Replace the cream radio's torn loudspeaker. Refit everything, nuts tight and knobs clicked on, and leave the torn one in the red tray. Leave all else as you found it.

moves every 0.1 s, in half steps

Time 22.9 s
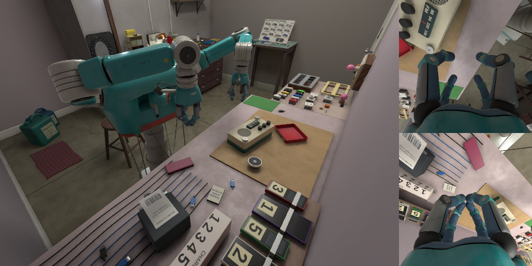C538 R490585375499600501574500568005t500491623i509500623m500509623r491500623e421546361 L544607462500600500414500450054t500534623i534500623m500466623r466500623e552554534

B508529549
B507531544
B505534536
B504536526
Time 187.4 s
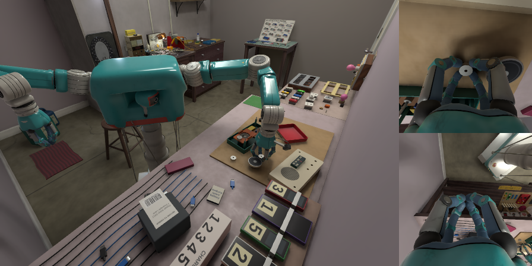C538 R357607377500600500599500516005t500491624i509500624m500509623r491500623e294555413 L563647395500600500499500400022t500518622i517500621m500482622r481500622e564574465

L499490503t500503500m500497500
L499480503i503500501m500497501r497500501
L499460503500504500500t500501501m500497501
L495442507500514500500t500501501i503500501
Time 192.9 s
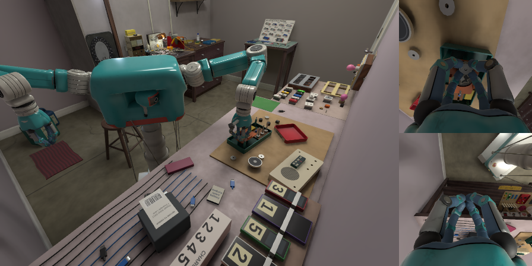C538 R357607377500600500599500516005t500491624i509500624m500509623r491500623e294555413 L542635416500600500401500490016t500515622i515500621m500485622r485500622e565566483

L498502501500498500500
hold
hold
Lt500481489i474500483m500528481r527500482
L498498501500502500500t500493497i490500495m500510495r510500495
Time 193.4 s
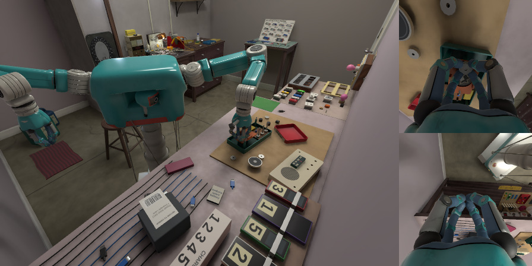C538 R357607377500600500599500516005t500491624i509500624m500509623r491500623e294555413 L542635416500600500401500489017t500516622i515500621m500485622r485500622e565566483

L498498501500506500500t500501500i501500500m500499500r499500500
L498496501500516500500t500502500i502500500m500498500r498500500
L498492501500548500500t500503500i503500500m500498500r498500500
L500486500500578500500t500503500i503500500m500498500r498500500
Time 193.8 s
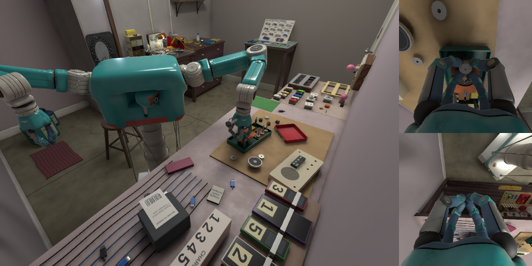C538 R357607377500600500599500516005t500491624i509500624m500509623r491500623e294555413 L541635416500600500401500514024t500519622i518500622m500481623r481500623e565566483

L501480502498592501500m500498499r498500499
L501480502500590500500r498500500
L501488502500558500500t500502500i502500500m500497500r497500500
Li502500501m500497501r497500501
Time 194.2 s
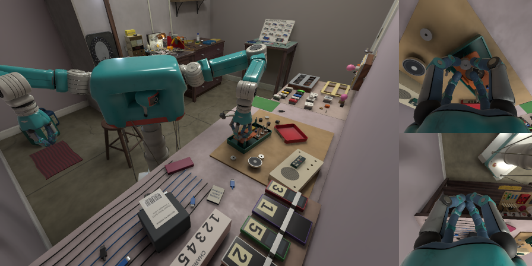C538 R357607377500600500599500516005t500491624i509500624m500509623r491500623e294555413 L541632416499600500421500561028t500521622i520500622m500479622r479500622e565565483

Lt500502501i503500501
hold
Lt500497500i497500500m500504500r504500500
L498498501500492500500t500488500i489500500m500512500r512500500
L498498501500484500500t500488500i488500500m500512500
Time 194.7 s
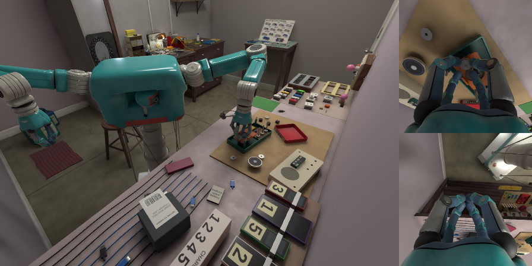C538 R357607377500600500599500516005t500491624i509500624m500509623r491500623e294555413 L541632416499600500418499558018t500516623i517500623m500484624r483500624e565565483

L500498500500482500500t500495499i494500498m500505498r505500498
L501498502500480500500t500487492i480500488m500521488r520500488
L501498502500480500500t500498499i497500498m500504498r504500498
L499498503500482500500t500488494i484500491m500517490r517500491
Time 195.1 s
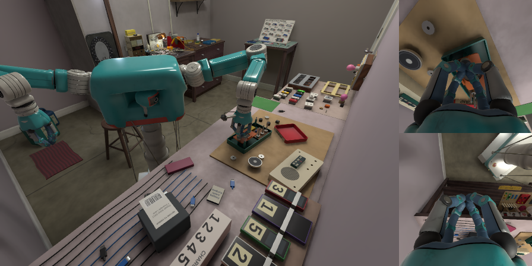C538 R357607377500600500599500516005t500491624i509500624m500509623r491500623e294555413 L541632416499600500411500546002t500508621i508500620m500493620r492500620e565565483

L498498501500482500500t500494498i492500497m500509496r508500497
L500498500500480500500t500501501i501500502m500500501r499500501
L500498500500480500500r499500501
L499498503500482500500t500502501i503500502m500498501r497500502
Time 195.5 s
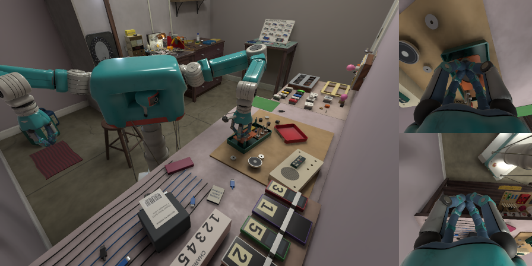C538 R357607377500600500599500516005t500491624i509500624m500509623r491500623e294555413 L541632416500600500405500532004t500509622i508500622m500492622r492500621e565566483

L499498503500482500500t500499499i499500499m500502499r502500499
L501500502500482500500t500498499i497500498m500504498
L500510500500488500500t500488493i483500489m500518489r517500489
L498522501500488500500t500481487i473500479m500527478r526500479e500498496
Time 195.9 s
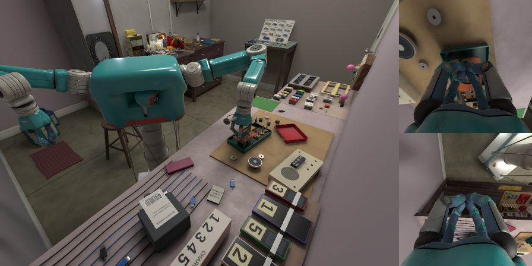C538 R357607377500600500599500516005t500491624i509500624m500509623r491500623e294555413 L541634416500600500402500522000t500506620i506500620m500494621r494500620e565566483

L498516501500452500500m500526479r525500480
L501512502500410500500
L501512502503390501500t500482487i474500478m500527477r526500478
L501512502503384501500t500481486i473500477m500528476r527500477
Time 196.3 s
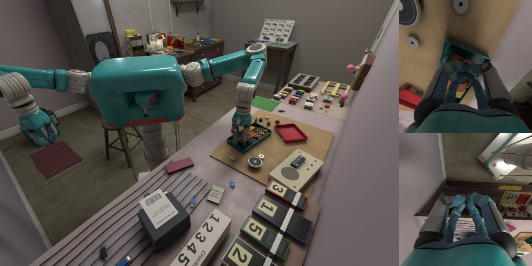C538 R357607378500600500599500516005t500491624i509500624m500509623r491500623e294555413 L541634416500600500409500458000t500506620i505500620m500494620r495500619e565565483

L501512502501382502500i472500476m500529475
L501512502501384502500
L501512502503384501500
L499512503504384503500
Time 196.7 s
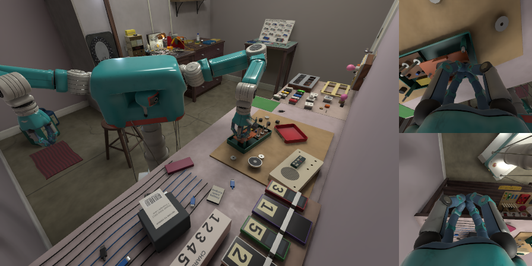C538 R357607378500600500599500516005t500491624i509500624m500509623r491500623e294555413 L541634416500600499472500404000t500505620i505500620m500494620r495500619e565565483

L499512503501382502500i473500477
L499512503501382502500m500528476
L499512503503384501500
L498512501504384503500
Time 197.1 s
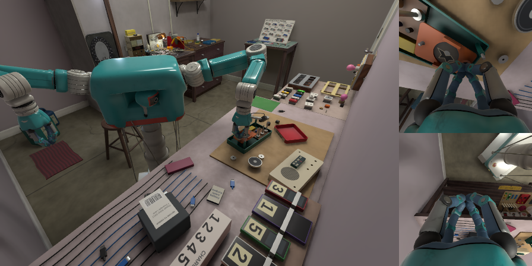C538 R357607378500600500599500516005t500491624i509500624m500509623r491500623e294555413 L542634416501600499555499416000t500505620i505500620m500494620r495500619e565566483

L498512501502384504500
L498512501501384502500e500496496
L498512501503384501500
L498512501504384503500
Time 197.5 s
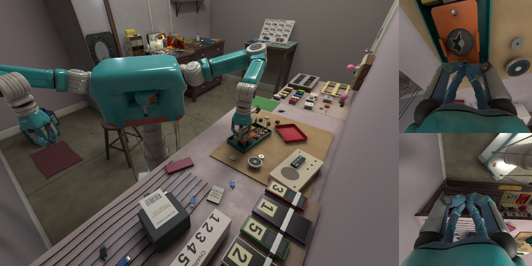C538 R357607378500600500599500516005t500491624i509500624m500509623r491500623e294555413 L542634416501600499599499486000t500505620i505500620m500494620r495500619e565565483

L498512501502382504500
L498512501501382502500
L498512501501384502500i473500476m500528475
L498510501501392502500
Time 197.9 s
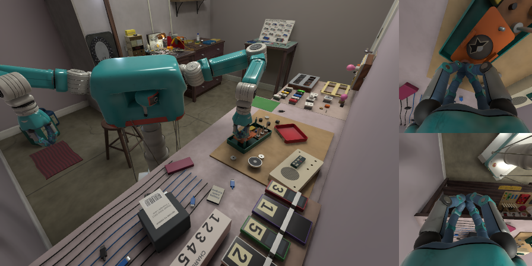C538 R357607378500600500599500516005t500491624i509500624m500509623r491500623e294555413 L542634416501600499575500566000t500505620i505500620m500495620r495500619e565565483

L498498501501432502500
L497486499501482502500i472500476m500529475r527500476
L498484501500544500500
L499488503500594500500i473500477m500528475r527500477
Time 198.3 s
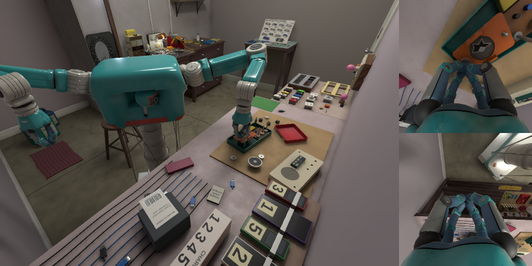C538 R357607377500600500599500516005t500491624i509500624m500509623r491500623e294555413 L541632416500600500578500563000t500506620i505500620m500495620r495500619e565565483

L501496502500616500500m500528476
L500498500498620501500t500482486r526500478
L500498500497622499500i474500478
L499498503499622498500t500482487m500527477
